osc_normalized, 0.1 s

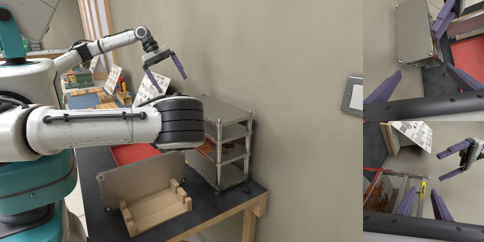R 544 85 292, 65 76 0, 0 0 100, 42. L 586 233 361, 30 -46 -84, -95 -3 -32, 127. Base. Camera 192 -678 582, 39 84 -38, 89 -44 -5

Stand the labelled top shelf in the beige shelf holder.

[0.078, -0.036, 0.005, 0.006, -0.023, -0.074, 0.34, 0.000, 0.000, 0.000, 0.000, 0.000, 0.000, -0.98, 0.000, 0.000, 0.000]
